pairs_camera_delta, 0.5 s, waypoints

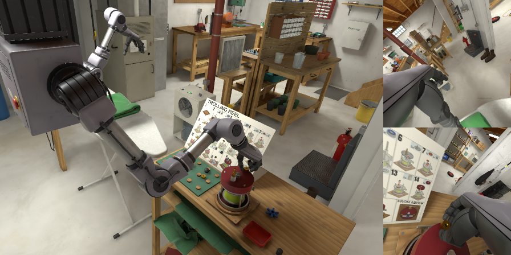R 224 165 1025, -7 86 51, 99 -1 16, 21, tips 15 30 124, 22 66 125, 5 66 125, -11 40 65, -27 37 59. L -336 -438 1459, -7 86 51, -73 30 -61, 96, tips 15 12 123, 26 -105 124, 5 -106 125, -16 -106 122, -40 -102 103. Base. Camera 805, 7 -86 -51

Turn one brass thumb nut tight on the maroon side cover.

R: position x=+0 y=+0 z=+0 rotation rx=+0.3 ry=-0.6 rz=-0.3 grip=-21 thumb thumb_x=+3 thumb_y=+30 thumb_z=-12 index index_x=-1 index_y=-17 index_z=-5 middle middle_x=+0 middle_y=-14 middle_z=-6 ring ring_x=+0 ring_y=+0 ring_z=-5 little little_x=+0 little_y=+1 little_z=-4 | L: position x=+0 y=+0 z=+0 thumb thumb_x=+0 thumb_y=+0 thumb_z=+0 | base forward=+0 left=+0 turn_left=+0.0
